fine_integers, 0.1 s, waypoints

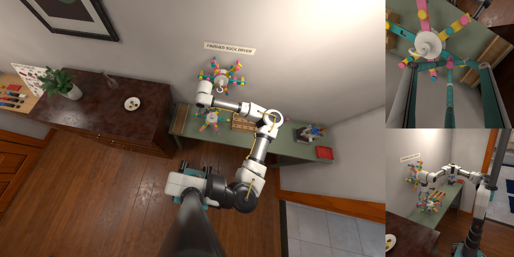R 536 33 985, 7 -2 -100, 3 100 -2, 17, tips 0 -15 198, 13 8 199, -12 7 199. Base. Camera 64 7 1853, 35 8 -93, 21 -98 0
53611,3304,98523,392,30757,-301,1681,0,-1497,19835,1341,785,19871,-1175,741,19865,0,0,0

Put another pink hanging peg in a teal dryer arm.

53605,3279,97918,399,30752,-294,221,100,103,19335,-1059,-715,18771,1026,-526,18852,1,24,1
